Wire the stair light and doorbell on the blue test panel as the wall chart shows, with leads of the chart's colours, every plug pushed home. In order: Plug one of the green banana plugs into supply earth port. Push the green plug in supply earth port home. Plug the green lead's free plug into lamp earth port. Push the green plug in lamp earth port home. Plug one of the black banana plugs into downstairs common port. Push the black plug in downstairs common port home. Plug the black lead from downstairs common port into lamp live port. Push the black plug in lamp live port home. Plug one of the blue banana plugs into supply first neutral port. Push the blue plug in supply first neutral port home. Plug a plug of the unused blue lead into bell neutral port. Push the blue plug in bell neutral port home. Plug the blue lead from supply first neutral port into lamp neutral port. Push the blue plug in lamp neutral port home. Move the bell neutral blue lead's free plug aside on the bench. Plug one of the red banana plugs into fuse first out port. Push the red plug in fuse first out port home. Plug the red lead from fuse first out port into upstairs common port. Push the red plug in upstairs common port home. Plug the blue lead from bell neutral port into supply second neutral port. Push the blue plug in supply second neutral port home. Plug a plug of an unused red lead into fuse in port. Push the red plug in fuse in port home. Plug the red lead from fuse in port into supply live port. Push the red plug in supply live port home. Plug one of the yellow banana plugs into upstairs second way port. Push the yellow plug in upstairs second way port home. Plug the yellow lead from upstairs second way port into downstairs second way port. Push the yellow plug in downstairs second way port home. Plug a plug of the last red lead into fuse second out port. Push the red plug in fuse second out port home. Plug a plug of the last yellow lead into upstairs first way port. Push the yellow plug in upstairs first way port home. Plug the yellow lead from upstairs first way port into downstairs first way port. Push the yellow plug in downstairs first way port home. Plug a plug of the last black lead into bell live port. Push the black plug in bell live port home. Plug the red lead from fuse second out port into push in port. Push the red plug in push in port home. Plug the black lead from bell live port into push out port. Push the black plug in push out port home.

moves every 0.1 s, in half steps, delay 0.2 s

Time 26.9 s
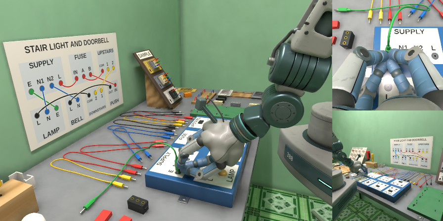C519 R509585384431565531571554545000t500490657i514500659m500507656r491500657e579475355

Rt500495500i501500497m500508501r494500500
Rt500493501i504500498m500510502r492500501
Rt500493501
R499500501m500505501
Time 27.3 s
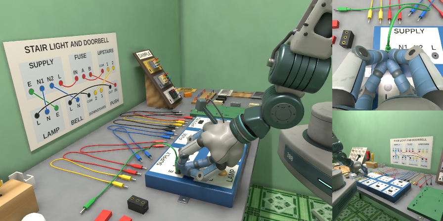C519 R510585384431566531571554545005t500487657i514500657m500511656r488500656e579475355

Rt500499500
R499500501500500497500t500497500i504500500m500505500r495500500
R496498502494500486500
R493496502488500475500t500496500i505500500m500505500r495500500
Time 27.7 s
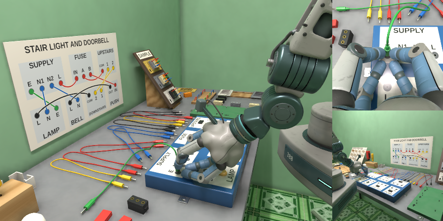C519 R510585384432566531572553545017t500482658i518500657m500517657r483500658e579475355

R490494504485500466500t500497500r495500500
R489492503485500464500r497500500
R486490506484500465500
R486492506482500464500
